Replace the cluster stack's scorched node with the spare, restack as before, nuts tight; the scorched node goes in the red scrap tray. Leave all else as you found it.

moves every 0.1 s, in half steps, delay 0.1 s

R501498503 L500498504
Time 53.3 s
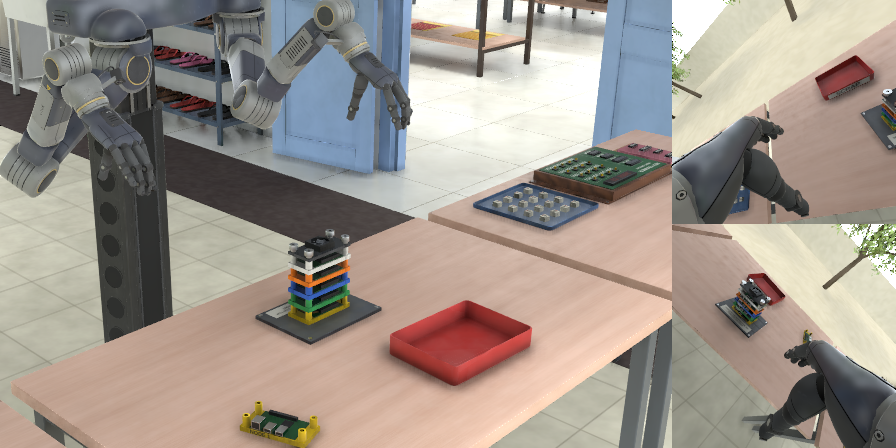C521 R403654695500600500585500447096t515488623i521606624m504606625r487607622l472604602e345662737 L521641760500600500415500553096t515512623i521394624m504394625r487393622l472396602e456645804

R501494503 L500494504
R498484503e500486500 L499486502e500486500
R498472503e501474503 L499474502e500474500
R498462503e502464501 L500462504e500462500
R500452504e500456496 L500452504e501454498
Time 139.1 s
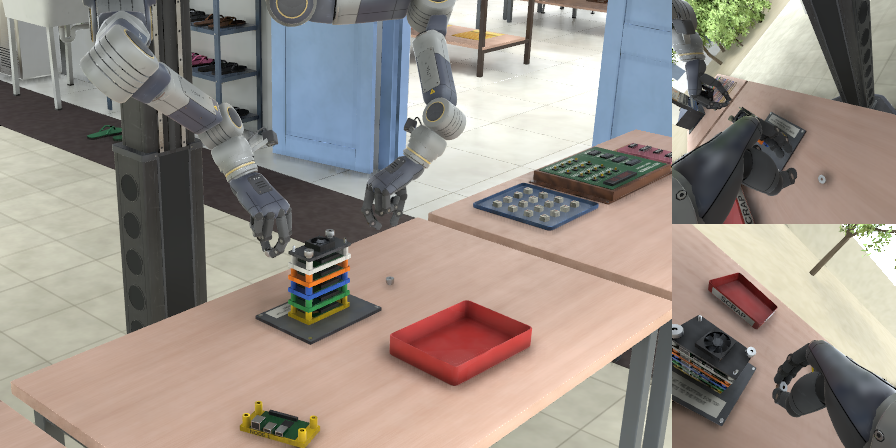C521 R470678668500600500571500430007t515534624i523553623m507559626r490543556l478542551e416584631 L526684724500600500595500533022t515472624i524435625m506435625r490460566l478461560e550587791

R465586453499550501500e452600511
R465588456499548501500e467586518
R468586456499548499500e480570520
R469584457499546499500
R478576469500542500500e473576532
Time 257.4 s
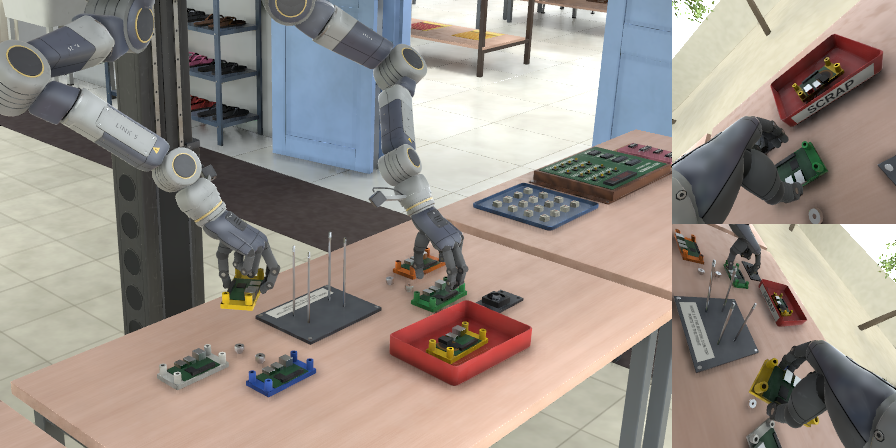C521 R462686653500600500600500492050t515513624i524578625m506578625r490543556l478542551e376588635 L551707705500600500427500568063t515492625i524414625m506414625r490460566l479461559e535623796

R503494506501468499500
R500496506500476500500
R500496503499478499500
R503496503499476499500e531480498
R501496504500466500500e533488499
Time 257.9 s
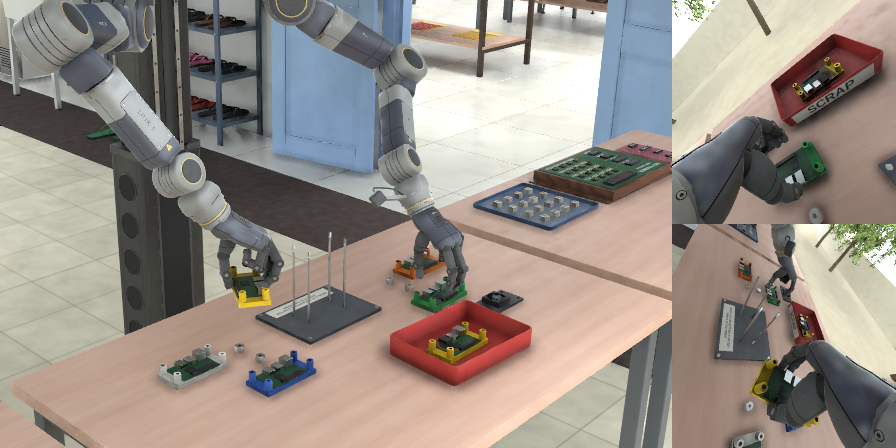C521 R462685654501600500597500526050t515513625i524578625m506578625r490543556l478542551e393573631 L551707705500600500427500568063t515492625i524414625m506414625r490460566l479461559e535623796

R501494507501450501500e538484499
R503492509500438500500e541490499
R504488510500434500500e535500499
R504486510500434500500e526512498
R505484511500434500500e520518498
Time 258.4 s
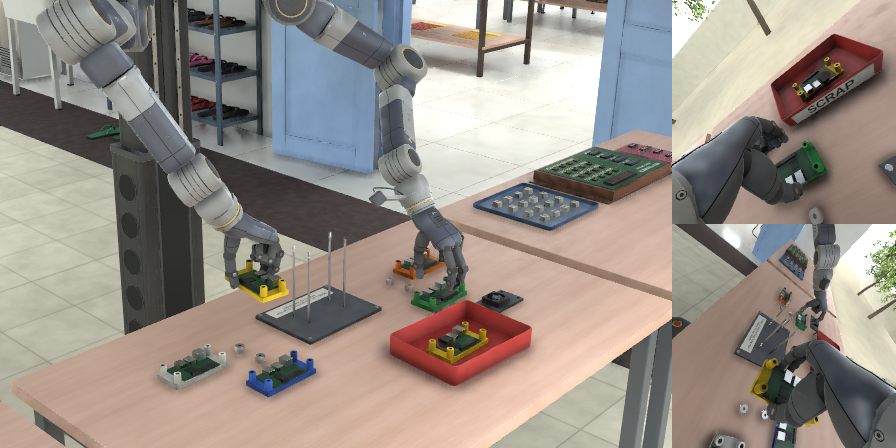C521 R464683656501600500574499568050t515513625i524578625m506578625r490543556l478542551e402570631 L551707705500600500427500568063t515492625i524414625m506414625r490460566l479461559e535623796

R508476517500434500500e520524498
R514466523500434500500e524520499
R522456529499434501500e534514501
R532450539499434501500e558504506
R540454550500436500500
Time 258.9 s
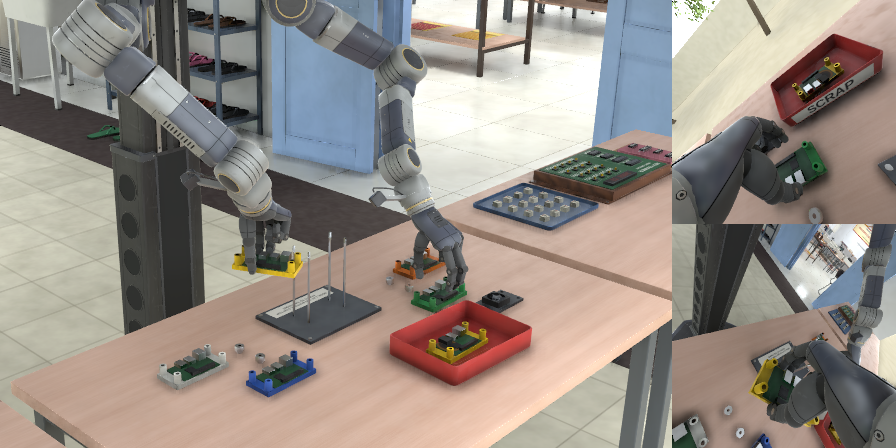C521 R467676660500600500519500598050t515513625i524578625m506578625r490543556l478542551e408574631 L551707705500600500427500568063t515492625i524414625m506414625r490460566l479461559e536624796

R547468558500434500500
R552482563500434500500
R555490566500434500500
R554496565500440500500
R547502558500446500500
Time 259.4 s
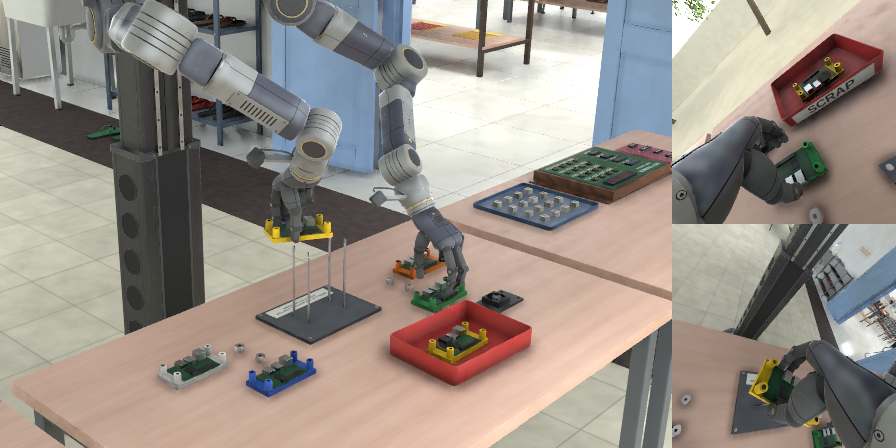C521 R479669674500600500463500593050t515513625i524578625m506578625r490543556l478542551e434575637 L551707705500600500427500568063t515492625i524414625m506414625r490460566l479461559e535624796

R536510546499456499500
R525524534499470499500
R514532520500482500500
R504532507501492499500
R500522500
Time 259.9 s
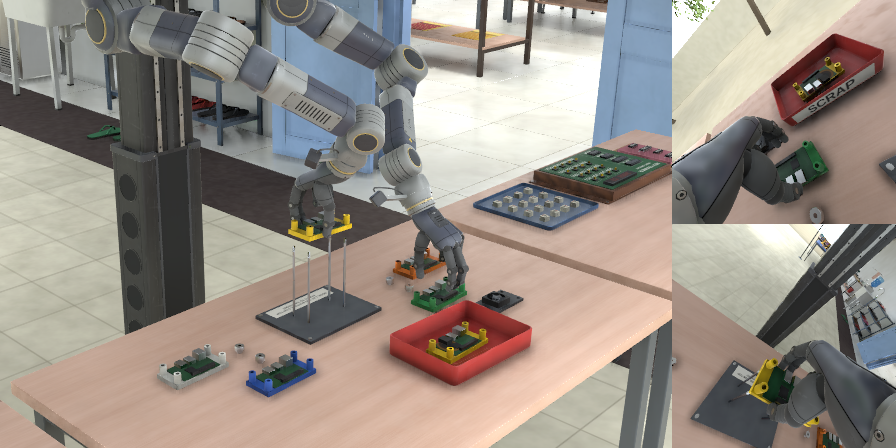C521 R490673687500600500428500569050t515513625i524578625m506578625r490543556l478542551e452582649 L551707705500600500427500568063t515492625i524414625m506414625r490460566l479461559e535624796

R496510498
hold
hold
hold
hold
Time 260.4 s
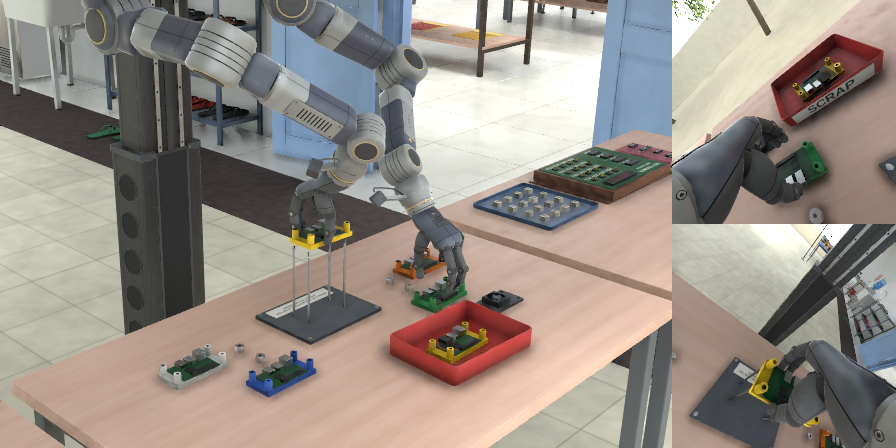C521 R491676687501600500427500569050t515513625i524578625m506578625r490543556l478542551e453584650 L551707705500600500427500568063t515492625i524414625m506414625r490460566l479461559e535624796

hold
R496498498 L496498498
Rt503528494 L494498500
hold
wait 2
R494502503 L497512500
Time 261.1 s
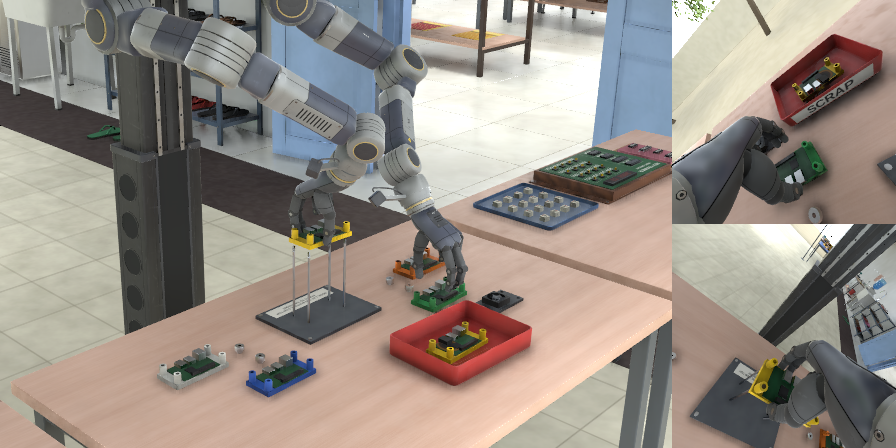C521 R490676687501600500428500569050t515513624i524578625m506578625r490543556l478542551e453584650 L551707705500600500427500568063t515492625i524414625m506414625r490460566l479461559e535624796

R493504504 L497526500500498500500
R494508503 L497534500
R497510500 L499534499
R497508500 L497528500
R497506500 L499520501
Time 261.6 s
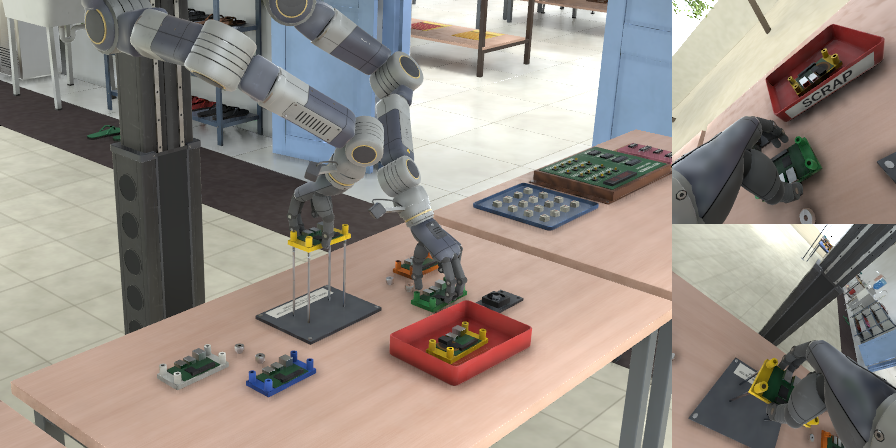C521 R490678687500600500428500569050t515513624i524578625m506578625r490543556l478542551e453585650 L551714705500600500426500568063t515492625i524414625m506414625r490460566l479461559e533628794

L499510501
hold
R499498501
hold
hold
hold
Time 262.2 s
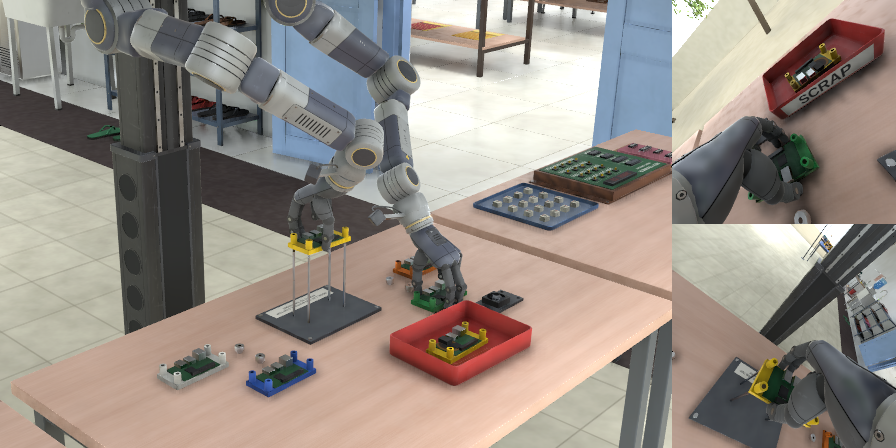C521 R490679687501600500428500569050t515513624i524578625m506578625r490543556l478542551e453585650 L551717705500600500426500568062t515492625i524414625m506415625r490460566l479461559e532629794

R497516500
R497534500
R497550500 Lt499500500
R497560500
R497566500
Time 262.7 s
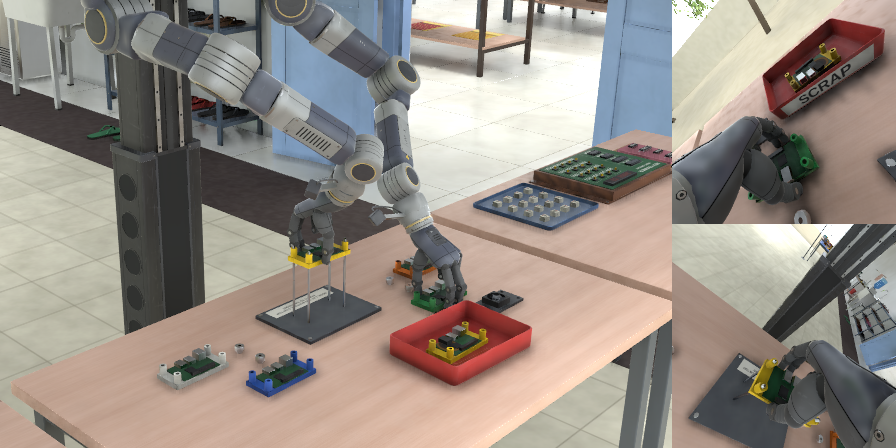C521 R490688687500600500428500569050t516513624i524578625m506578625r490543556l478542551e454590651 L551717705500600500426500568062t515492625i524414625m506415625r490460566l479461559e532629793

R499566501 Lm501499501
R499564501
R499564501t501528494i499486498
R497562500e498558527
R497554500
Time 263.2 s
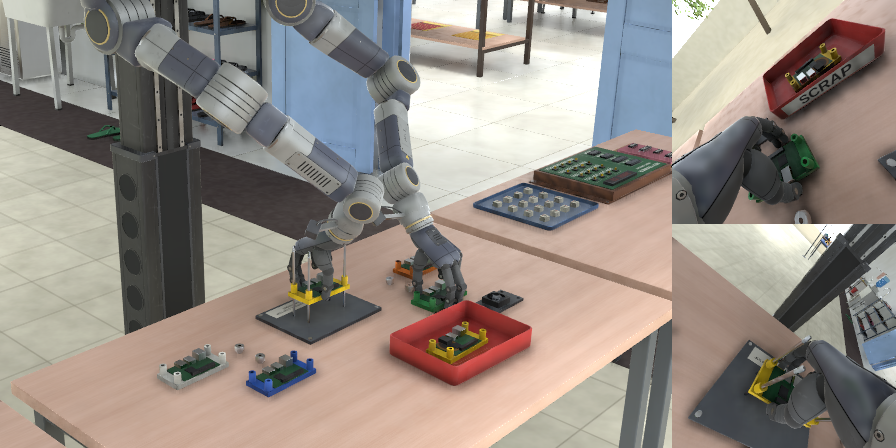C521 R490706687500600500427500569050t516513624i524578625m506578625r490543556l478542551e456604658 L551717705500600500426500567062t515492625i524414625m507415625r490460566l479461559e532629794

R497542500
R499528501
R499512501 Lt501500500m500498501
hold
hold
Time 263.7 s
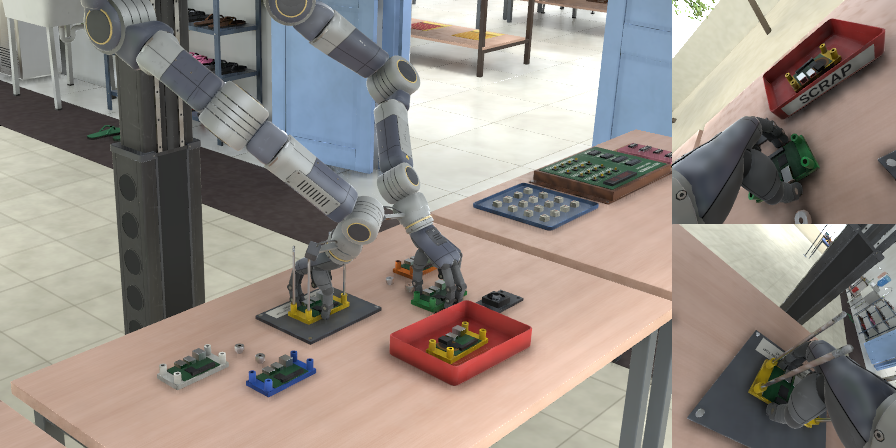C521 R490715687500600500428500569050t515513624i524578625m506578625r490543556l478542551e456613663 L551717705500600500426500568062t515492625i524414625m507415626r490460566l479461559e531629794

R497500500t500514498i499493499m500493498 Lt500496500i500505500m500505500
Rt501500500i500500501m500499500
Rt500499500i500502500m500501500 Lt500496500i500505500m500505500
R497498500t500498500i500503500m500503500 Lt500496500i500505500m500505500
R497496500t500498500i500505500m500504500 Lt500496500i500505500m500505500
R497492500t500496500i500506500m500506500r500499502l500499501 Lt500501500i500499500m500505500
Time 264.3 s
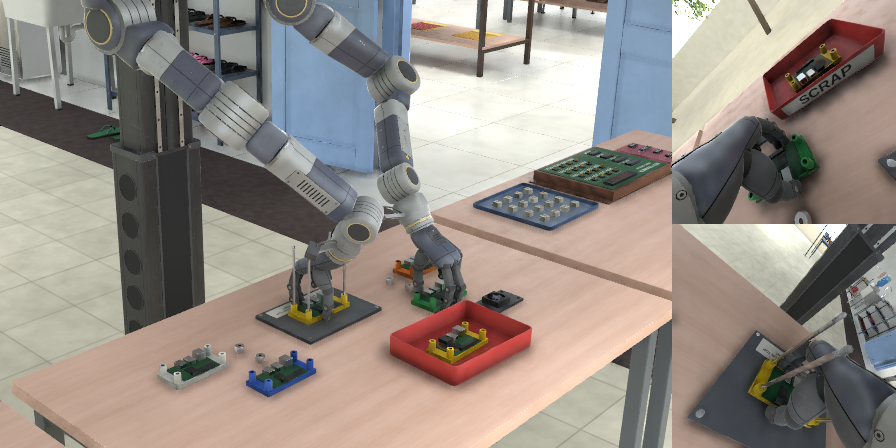C521 R490715687500600500427500569056t515509624i524580625m507580625r490543556l478542551e456613663 L551717705500600500426500568054t515489625i524420625m507419626r490460566l479461559e532629793

R497476500t500498500r500497503l501497503 Li500499500m500505500
R497456500r500498506l500499504 Lt500494500i500503500m500503500
R497432500t500501500r500499504l500499503 Lt501483498i499509499m500507498r500500497l500500498
R499412501r500500503l501499505 Lt502473496i499513498m499511497
R499400501r500500502 Lt502473495i499513498m499512497r500500497l501500497
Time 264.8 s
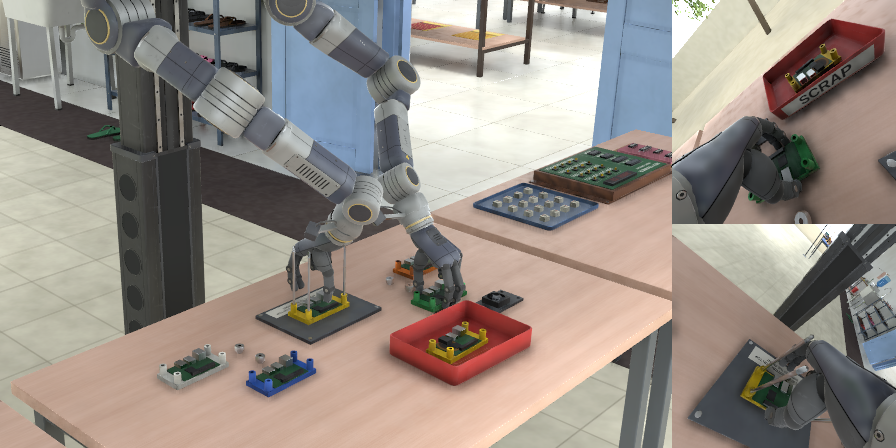C521 R490703687501600500428501569063t515508624i524586625m507586625r490540562l478540555e455606657 L551717705500600500426500568051t515488624i524422625m507422625r490460564l478461558e532629794

R497398500r500500502l501500503 L499498501t502472495i499514498m499513497r500500497
R497398497501502501500r500500502 L499482501l501499498e511486500
R496404496501506501500r500500502l500500501 L497460500500500500500r500500497l500499498e518476505
R495420486500522500500r500500502 L493434498l500500498e521468510
R492438469500540500500 L483418497r500500497l500500498e522464512
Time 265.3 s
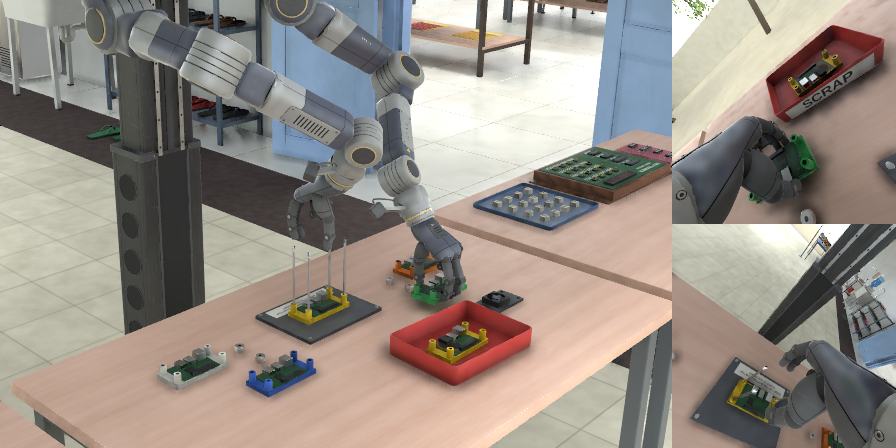C521 R490678687501600500429501570063t515508624i524586625m507586625r490540565l479539559e451587648 L551713705500600500426500568050t515487625i524422625m506422625r490460561l479460555e533627794

R488460447501564501500 L466412491e521466505
R485480432503582500500 L451412486m500513497r499499498l500499498e517474498
R483498425501592499500 L444414482e516478490
R485512426500598500500 L442416483e516480482
R487524432500600500500 L442416483500502500500r500499499l500499499e515482475
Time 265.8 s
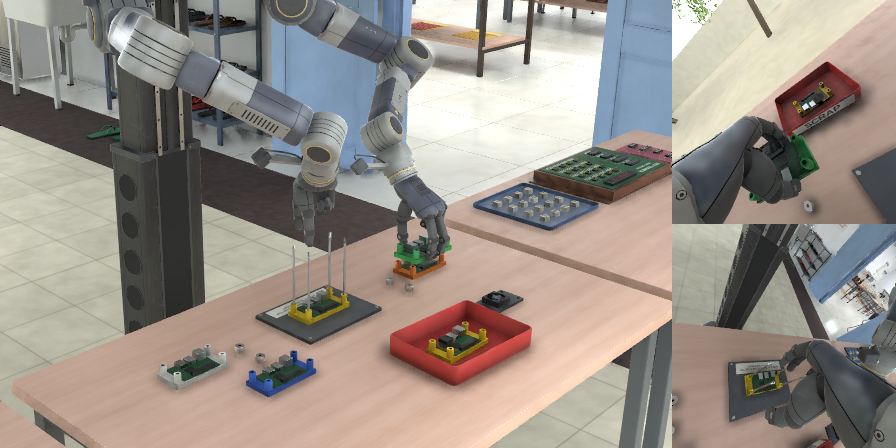C521 R487669672501600500485500599063t515508624i524586625m507586625r490540566l479539559e429580635 L541690702500600500426500568050t515488625i524422625m506422625r490459557l478459552e538619796

R490534438500598500500 L437420483e513486465
R490544443500598500500 L428432480e511494451
R490552446500598500500 L420448477r500499499e504506438
R490558449500598500500 L410466473e496516426
R490560449499598499500 L404484472501502501500e486522416
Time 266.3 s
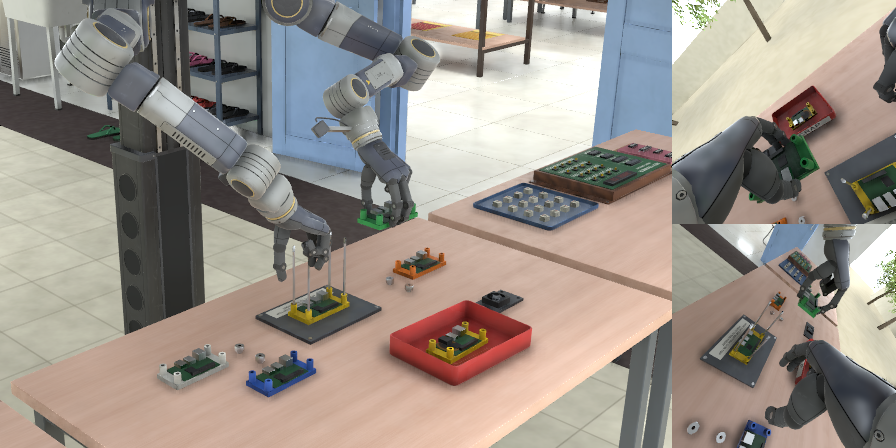C521 R484681653500600501578500563063t515508624i524586625m507586625r490540566l479539559e407582630 L521669696500600500427500568050t515488625i524422625m506422625r490458556l478458551e541617785

R491562450499598499500 L404494472e478524413
R494560453499596499500 L409498474e472524416
R497548462499580499500e552504505 L428500480e473518434
R496538467497564500500e530522505 L449502488e478512454
R494536473497558503500e517534503 L461502491
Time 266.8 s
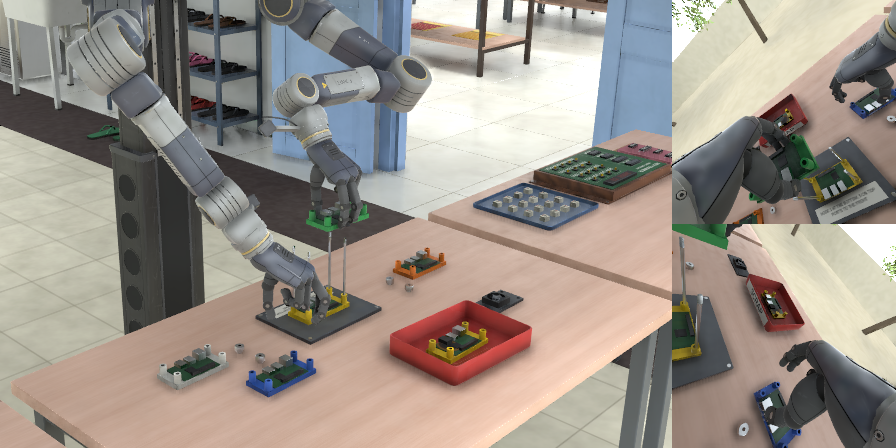C521 R482696640501600501599499483063t515508624i524586625m507586625r490540566l479539559e412581631 L498668689499600500427499569050t515488625i524422625m506422625r490457556l478458551e535623763

R494536473499558501500e513546505 L465512492
R496538470497560500500e500560506 L472526494
R495532474499552501500e487566507 L480532497
R495524483500538500500e481554507 L492530500
R497512491500522500500e489534505 L497520503
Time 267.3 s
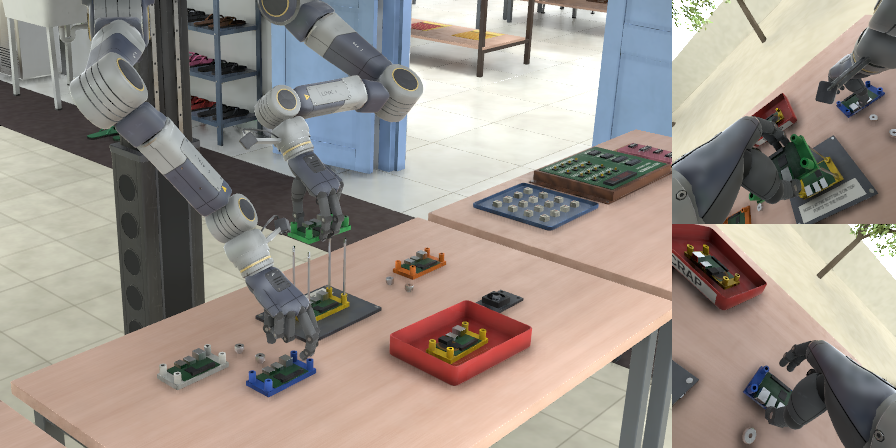C521 R481705633500600500579500439063t515508624i524586625m507586625r490540566l479539559e412595632 L491673687499600500427499569050t515488625i524422625m506422625r490457556l478458551e530626757

hold
R501498501497502500500
hold
hold
hold
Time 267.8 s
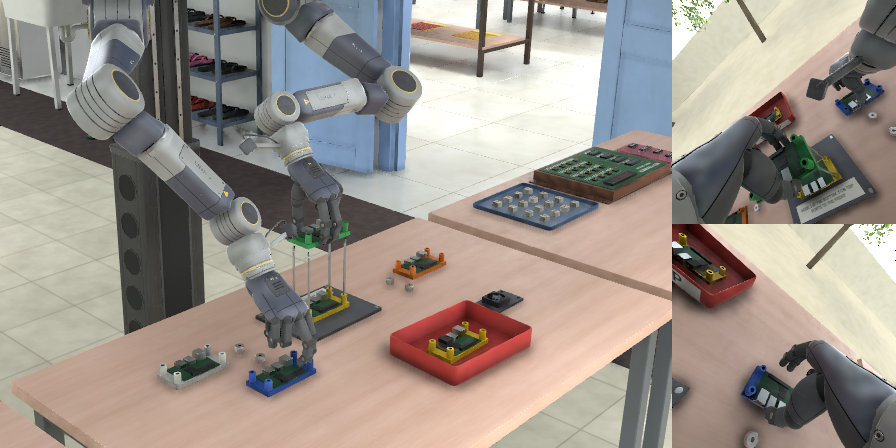C521 R481707631500600500573500431063t515508624i524586625m507586625r490540566l479539559e410599632 L490676687499600500427499569050t515488625i524422625m506422625r490457556l478458551e530627757

hold
L500498503
R501498504 L503498503
hold
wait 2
R499512501e493520504 L499502501
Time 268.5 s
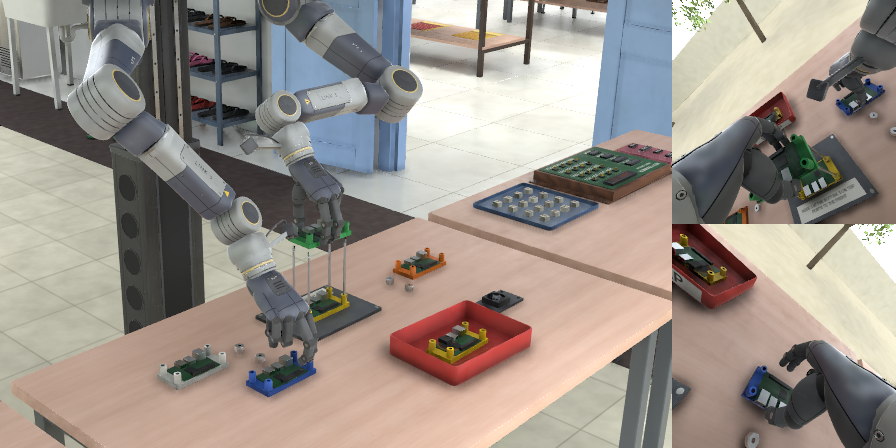C521 R481707632500600500573500431063t515508624i524586625m507586625r490540566l479539559e410599632 L491676687499600500427499569050t515488625i524422625m506422625r490457556l478458551e530627758

R497524503e481540509 L499506501500500497500
R497532503e480550514 L499508501
R499536501500500500500e483550517 L499510501
R499530501e487542515 L499510501
R499520501e490530513 L500506503
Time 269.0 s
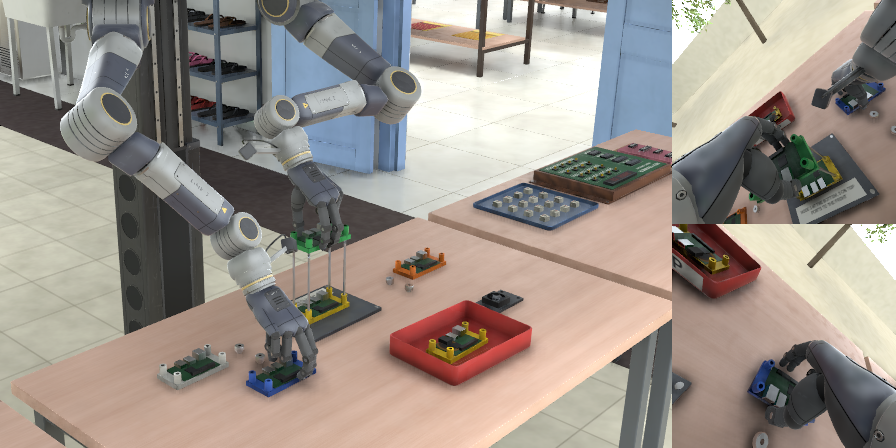C521 R481715632500600500573500431063t515508624i524586625m507586625r490540566l479539559e406609635 L490678686500600500427500569050t515488625i524422625m506422625r490457556l478458551e530627757

R499510501
hold
hold
L499516501
L499536501
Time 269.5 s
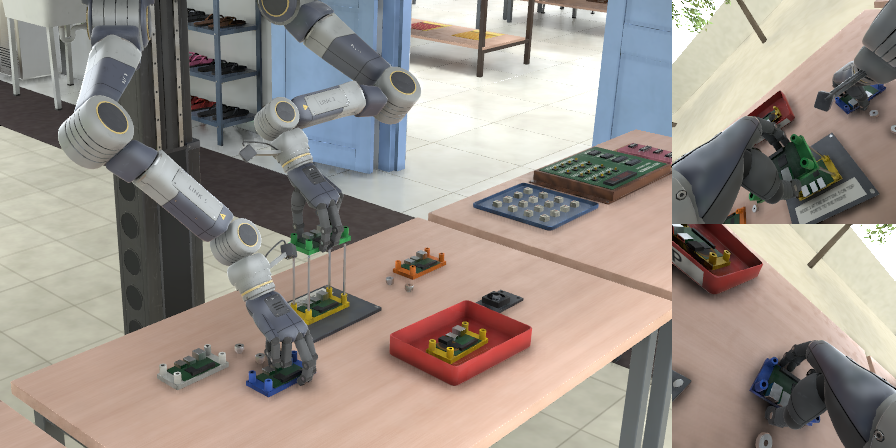C521 R481717632500600500573500431063t515508624i524585625m507586625r490540566l479539559e404613637 L491679686500600500427500569050t515488625i524422625m506422625r490457556l478458551e529628758

L500552503
Ri499500500m499500501 L500562503e491514508
Rt499500500 L499566501e490514504
L499566501e487516504
L499562501e486516505
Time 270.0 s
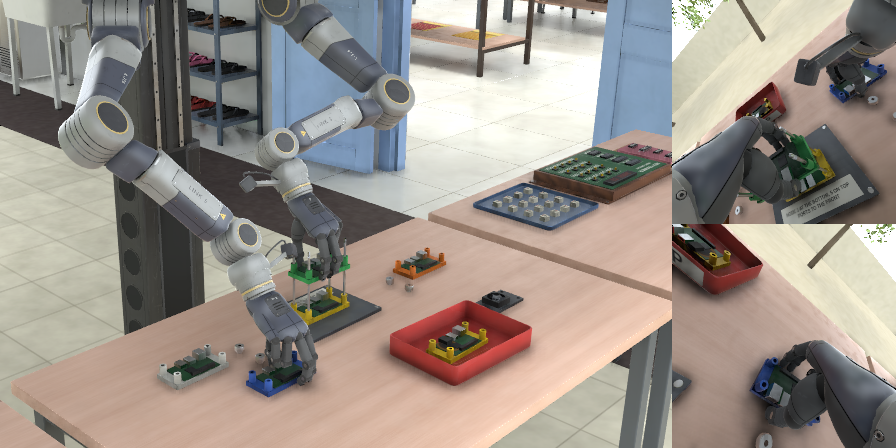C521 R481717632500600500573500431063t515508624i523586625m506585625r490540566l479539559e404613637 L490696686500600500427500569050t515488625i524422625m506422625r490457556l478458551e527631759

Ri501500500 L499556501e486514503
L500544503
L500528503
Rm500501500 L499512501
hold
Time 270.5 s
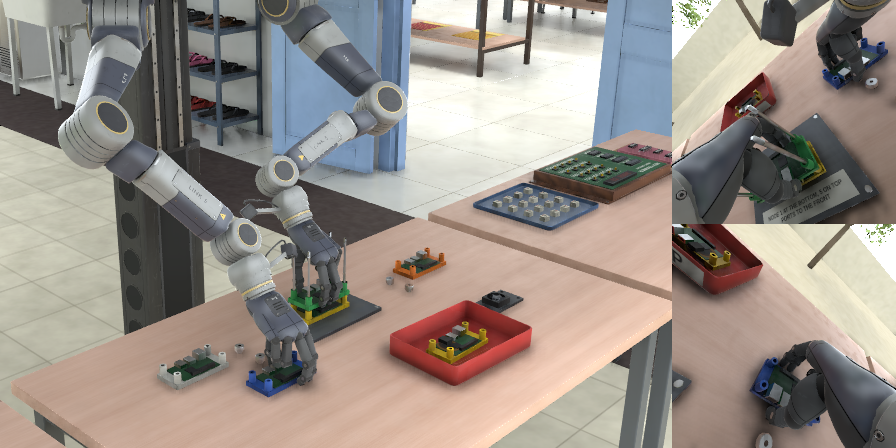C521 R481717632500600500573500431062t515508624i524585625m506585625r490540566l479539559e404613637 L490708686500600500427500569050t515488625i524422625m506422625r490457556l478458551e523635760

hold
Rt500505500i500496500m500496500 L500498503t502479497i499511499m500510498
Ri500495500m500495500e494508503 Lt501493500i500504500m500503500
Rt500505500i500495500e489514505 Lt500501500i500499500m500499500
Rt500505500i500495500m500495500 Lt500502500i500498500m500498500
Ri500495500m500495500 L499496501t500503500i500497500m500497500
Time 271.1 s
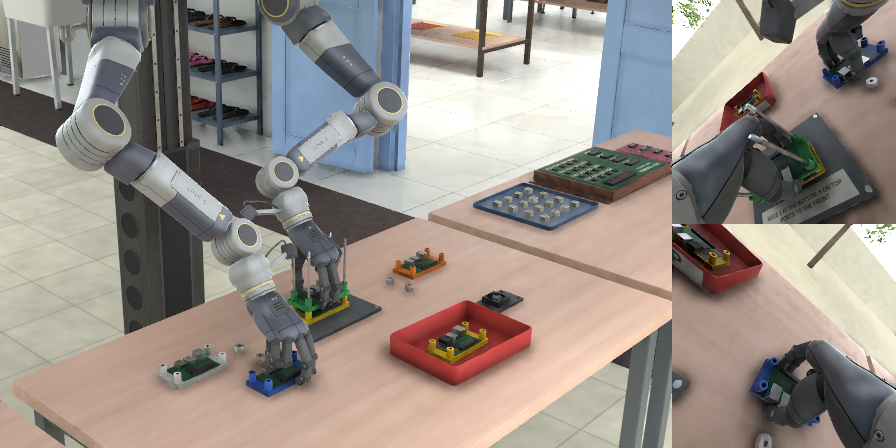C521 R481717632500600500573500431056t515511624i524582625m506582625r490540566l479539559e403615637 L490708687500600500427500569053t515489625i524421626m507421626r490457556l478458551e523636760

Rt500501500i499500500m501500500 L500490500t500504500i500496500m500496500
Rt501510499i499496499m500496499r500500499l500500499 L501476501i500495500m500495500r500500503l500502504
Rt502521497i499491499m500492498r500500497l501500497 L500456503t500501500r500501504l500501503e513486499
Rt502527495i499487498m499488497 L499430501r500502507l501502505e520478495
Rr500500497l501501497 L499410501t500499500r500501504l500500503e521474493
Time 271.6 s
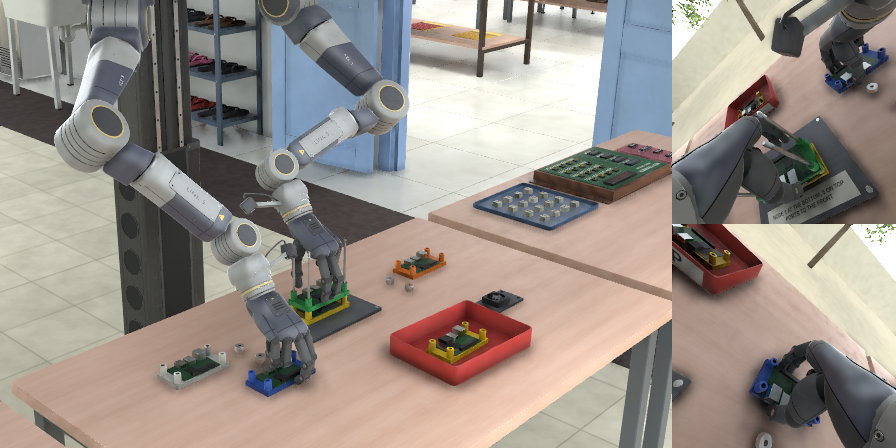C521 R481717632500600500573500431052t515513624i524580625m506580625r490540565l479539558e402615637 L490703687500600500427500569063t515493625i524415626m507415626r490458559l478460554e525634760

Rt502527495i499485498m500486497r500500497 L500400503r500500503l500500503e521474491
R500498503r500500497l500500498 L501398504r500500502l500500502e520472489
R500482503i499486498r500500497l500500498 L505408509r500500502e520474495
R500460503 L512424516r500500502l501500501e521476505
R501434507m499487497r500501497l500501498 L528446532l501500501e528478529
